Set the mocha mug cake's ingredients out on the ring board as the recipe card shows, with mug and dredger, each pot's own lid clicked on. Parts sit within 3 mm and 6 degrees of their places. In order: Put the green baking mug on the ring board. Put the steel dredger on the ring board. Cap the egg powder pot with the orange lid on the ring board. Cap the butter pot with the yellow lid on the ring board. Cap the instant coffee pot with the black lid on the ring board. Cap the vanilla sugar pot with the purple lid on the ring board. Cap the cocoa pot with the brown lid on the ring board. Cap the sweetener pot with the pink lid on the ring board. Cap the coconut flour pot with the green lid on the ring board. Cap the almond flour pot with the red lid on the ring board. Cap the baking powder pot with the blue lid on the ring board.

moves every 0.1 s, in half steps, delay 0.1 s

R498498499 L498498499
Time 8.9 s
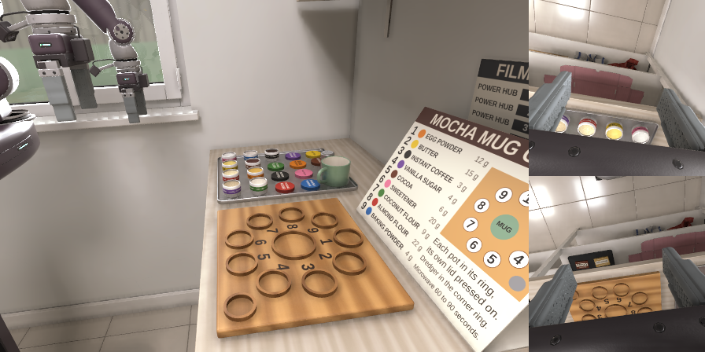C524 R412535393500600500485500599094e360443360 L401557480499600500486500599094e360449458

B501501497
B502504491
B504507482
B506511472
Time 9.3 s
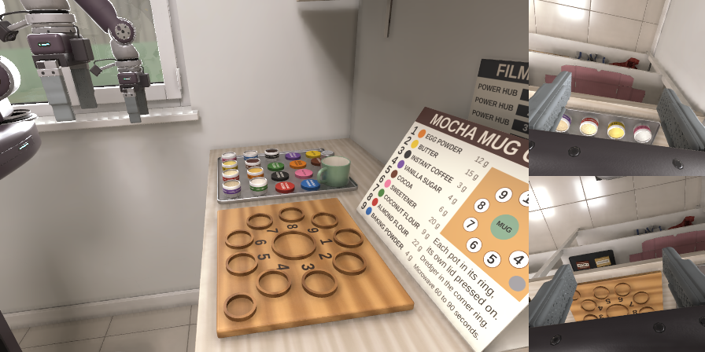C524 R412535392500600500488500599094e360443361 L404557479499600500489500599094e362449459

B509514463
B511518456
R500500500 B513521448
B515523441
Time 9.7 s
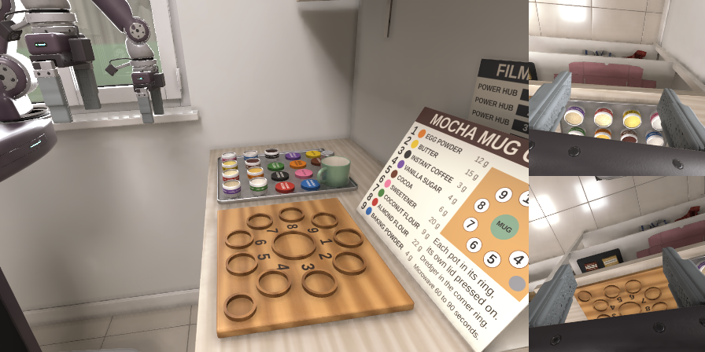C524 R415535389500600500501500600094e359443364 L418557476499600500502500600094e374449461

B516525435
B517526431
B519528426
B520529423
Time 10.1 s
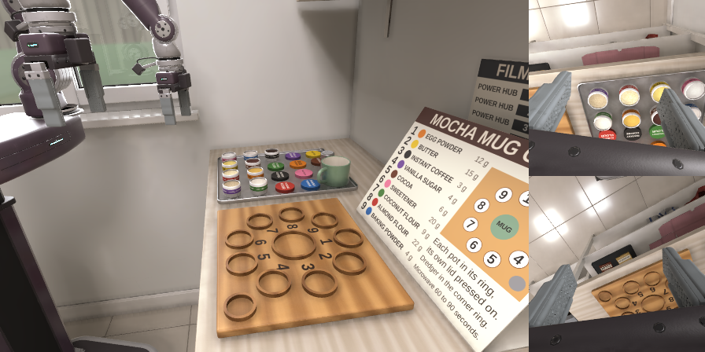C524 R417535382500600500522500597094e358443370 L440557466500600500523500597094e393449461

B520530421
B520531420
B520531420
B520530421
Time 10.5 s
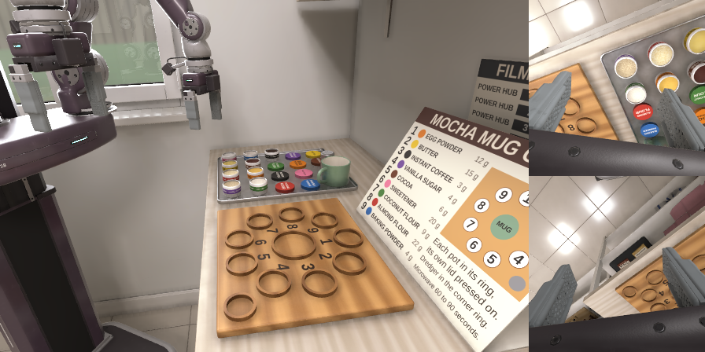C524 R419535374500600500546500589094e358443376 L461557450499600501546500589094e415449457

B520529423
B519528427
B518527431
B516524437
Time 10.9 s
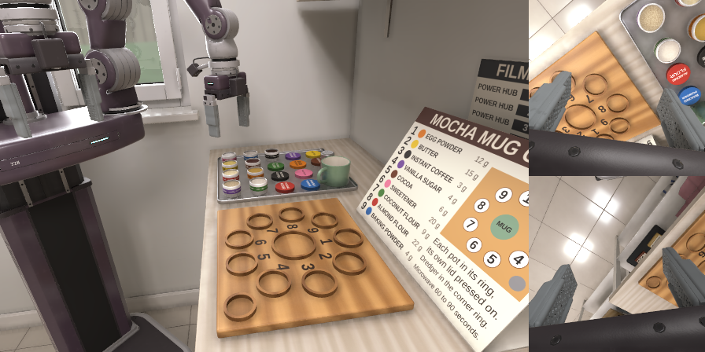C524 R419535366500600500564500576094e360443382 L478557431500600501565500576094e434449447

B514522443
B512520449
B510517457
B508513465
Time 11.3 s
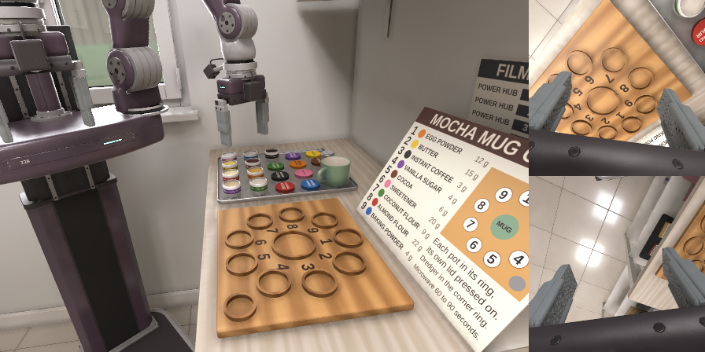C524 R418535360500600500576500565094e362443386 L486557415500600501576500565094e445449439

B506510475
B504507484
B502503492
hold
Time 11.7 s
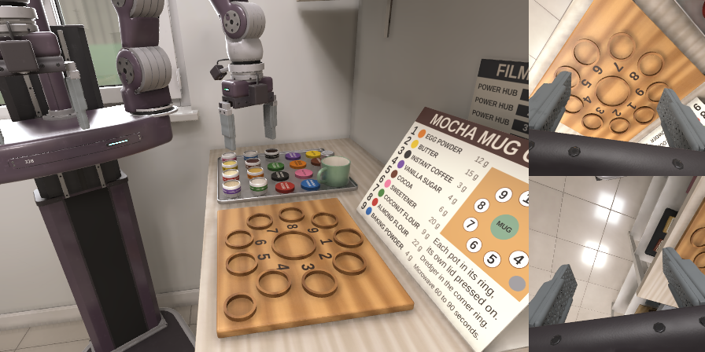C524 R418535359500600500579500561094e363443387 L488557410500600501580500560094e449449435

hold
hold
hold
hold
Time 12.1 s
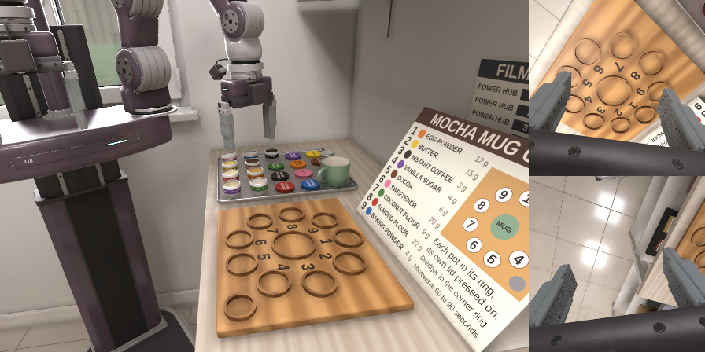C524 R417535358500600500579500561094e363443387 L488557410500600501580500560094e449449435

L519506521500492500500
L539514543500482500500
L555522560500474500500
L564526571500470500500
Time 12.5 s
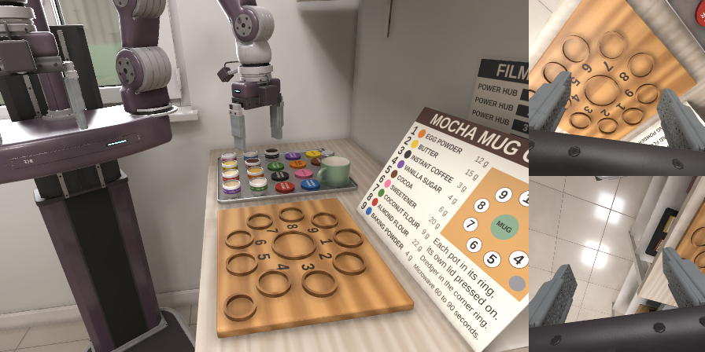C524 R417535358500600500579500561094e363443387 L496560417499600500572500569094e455451437

L569528576501470498500
L569528576501472498500
L571528577501474498500
L569526576501474498500
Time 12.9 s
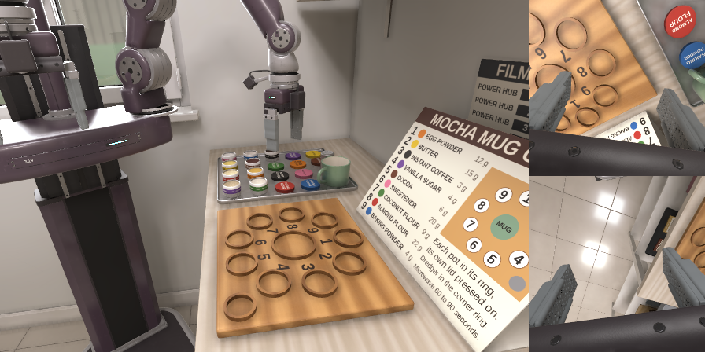C524 R417535359500600500579500561094e363443387 L511566433499600500556501583094e467458443

L569526576502476496500
L569528576502480496500
L570528574501482498500
L570528574501482498500
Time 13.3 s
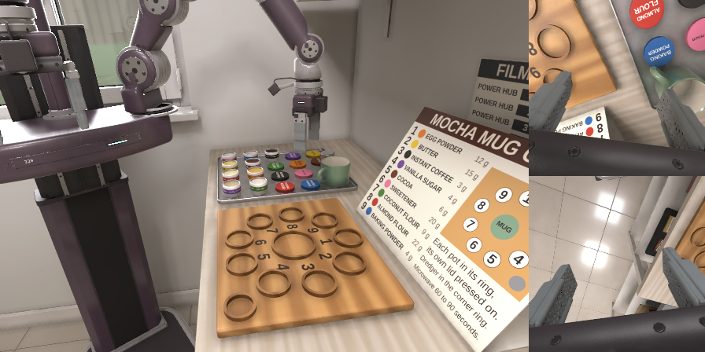C524 R417535359500600500579500561094e363443387 L527573449499600499541501591094e479467451

L568532573502482496500
L566536572502484496500
L564544569501488498500
L556552562501490498500
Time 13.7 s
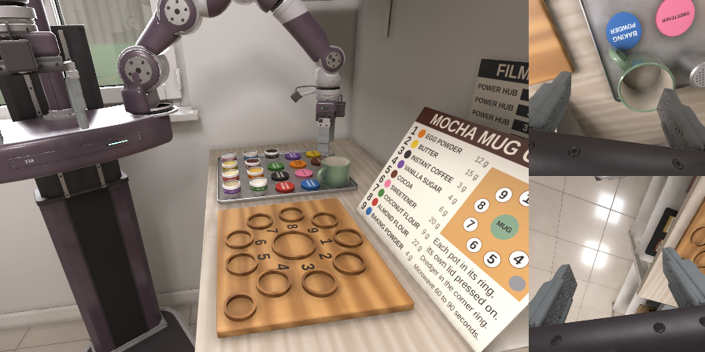C524 R417535359500600500579500561094e363443387 L542581465499600499530501595094e490480460

L538554544
L519548523502496496500
L506528510
hold
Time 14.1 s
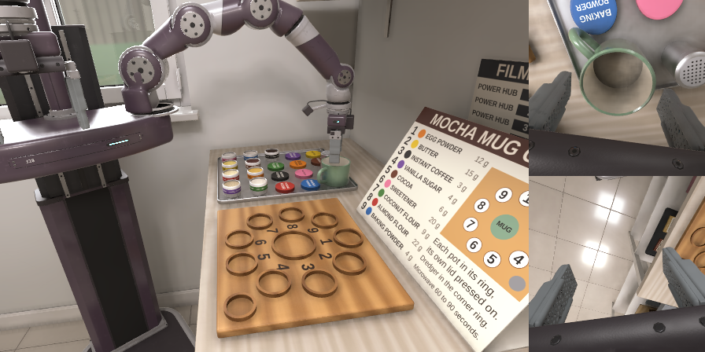C524 R418535359500600500579500561094e363443387 L548591471499600500527501596094e495491464

hold
hold
hold
hold
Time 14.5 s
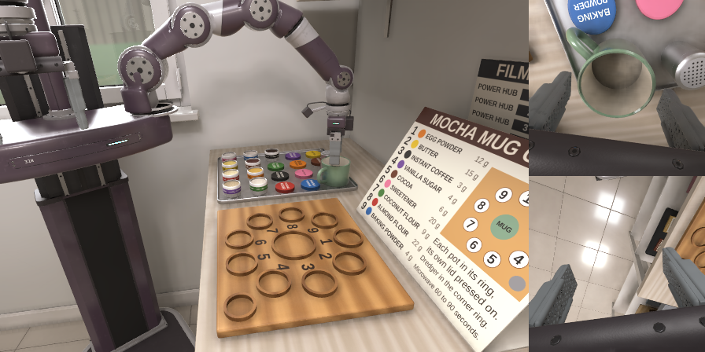C524 R417535359500600500579500561094e363443387 L548591471500600500527500596094e495491463

L497496501
L496494500
hold
hold
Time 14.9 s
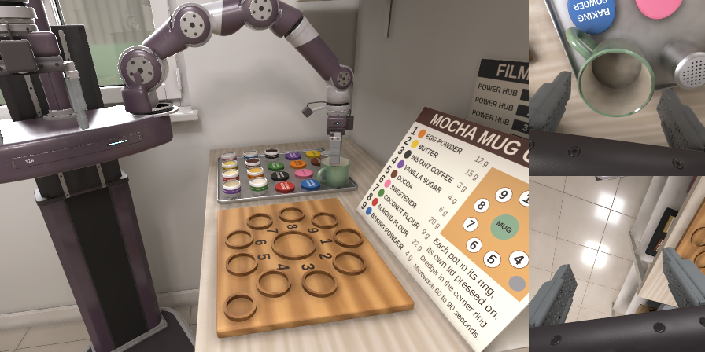C524 R417535359500600500579500561094e363443387 L548591471500600500527500596094e495490463

hold
L500518500
L503538499
L502542501
L497536501500500500500
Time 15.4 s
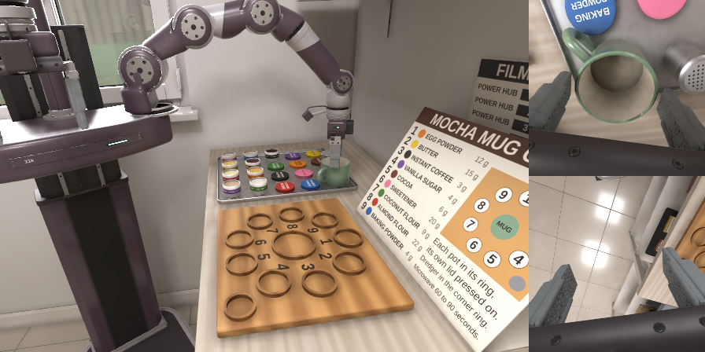C524 R417535359500600500579500561094e363443387 L549597471500600500527500596094e497496464

L496520500
L496506498
L498498499
L497496501500500500460
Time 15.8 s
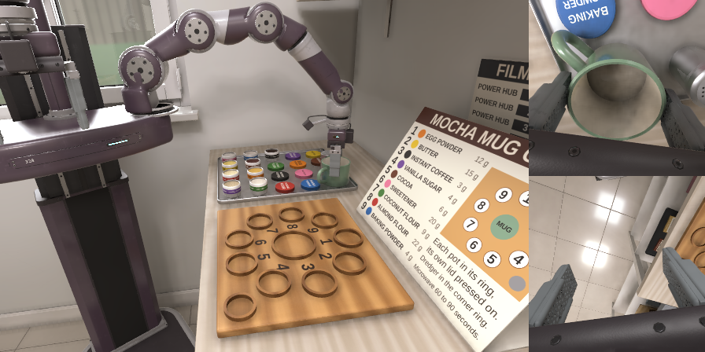C524 R417535359500600500579500561094e363443387 L549601471500600500527500596094e497498464

L497496501500500500460
L497498501500500500460
L497498501500500500490
L497498501500500500490
L497498501500500500490
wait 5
L495470493501498498500
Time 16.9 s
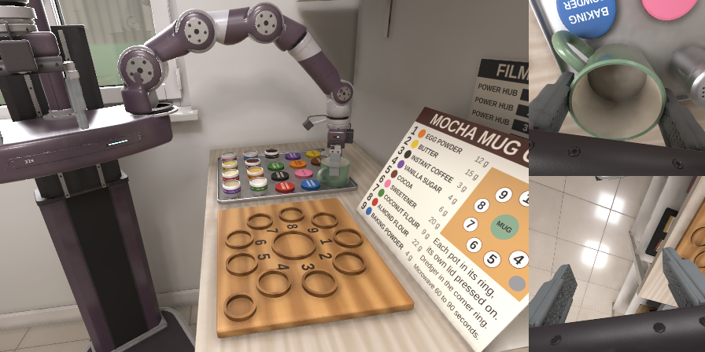C524 R417535359500600500579500561094e363443387 L549601471500600500527500596089e497498464

L489444481501492498500
L474448450500480500490
L459464418499470502490
L453480404499466502490
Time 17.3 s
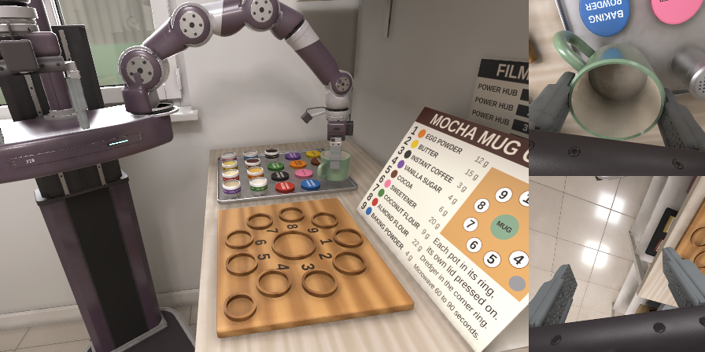C524 R417535359500600500579500561094e363443387 L545593463500600500517500599087e493487457

L450492400500464500500
L450496400499466502500
L449496402499466502500
L449496402497466501500
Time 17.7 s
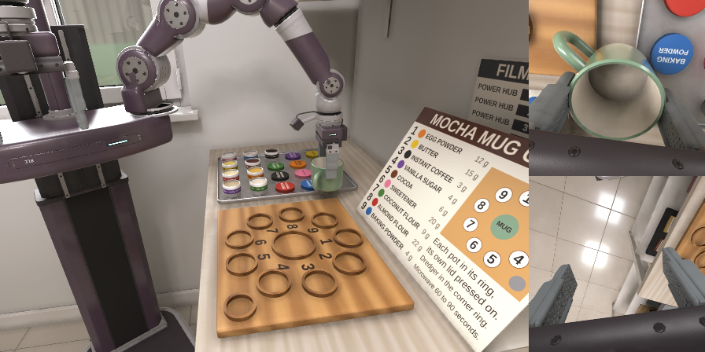C524 R417535358500600500579500561094e363443387 L535591442500600501490499600087e489481444

L450496400497468501500
L450496400499470502500
L451496398500470500500
L450496400498470499500
